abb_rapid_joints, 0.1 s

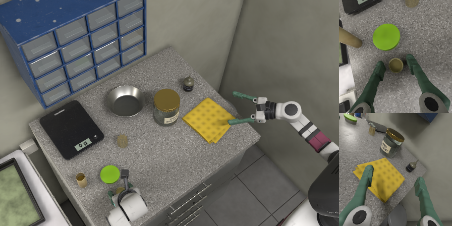R joints 7 31 82 -88 42 -84, 527 -237 103, 76 56 -33, 64 -73 24, 100. L joints 16 29 86 -146 66 -7, 535 271 23, 59 -10 -80, -17 -99 0, 53. Torso joints 825. Camera 104 469 1268, 40 -36 -84, -61 -79 5
T_ROB_R: MoveAbsJ [6.7,30.6,81.5,-87.6,42.0,-83.9], vmax, fine, tool0;
T_ROB_R: g_MoveTo 100.0;
T_ROB_L: MoveAbsJ [16.3,29.2,86.4,-146.5,66.3,-7.0], vmax, fine, tool0;
T_ROB_L: g_MoveTo 52.7;
Set_torso [825.2];

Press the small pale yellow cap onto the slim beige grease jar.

T_ROB_L: MoveAbsJ [16.1,29.0,86.4,-146.6,65.9,-7.1], vmax, fine, tool0;
T_ROB_L: g_MoveTo 42.7;
